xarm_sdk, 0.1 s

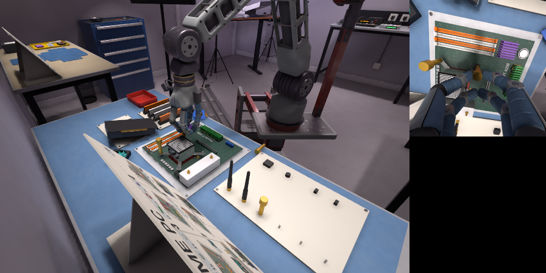R 616 -430 79, 1 0 -100, -83 56 -1, 14, tips 18 -15 146, 18 15 147, -18 6 144, -18 -7 144. Base. Camera 1159 -365 439, -81 -1 -59, -1 100 -1
arm.set_servo_cartesian([615.9, -430.3, 78.8, -179.3, 0.2, -123.8])
arm.set_gripper_position(93)
arm.move_thumb(18.2, -14.7, 146.5)
arm.move_index(18.4, 15.1, 146.9)
arm.move_middle(-18.4, 6.4, 143.8)
arm.move_ring(-18.4, -6.9, 143.9)
base.move(0.0, 0.0, 0.0)

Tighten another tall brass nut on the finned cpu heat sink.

arm.set_servo_cartesian([607.2, -427.3, 78.8, -179.3, 0.2, -96.3])
arm.set_gripper_position(96)
arm.move_thumb(18.2, -15.3, 146.6)
arm.move_index(18.4, 15.0, 146.3)
arm.move_middle(-18.4, 6.5, 143.4)
arm.move_ring(-18.4, -7.1, 143.5)
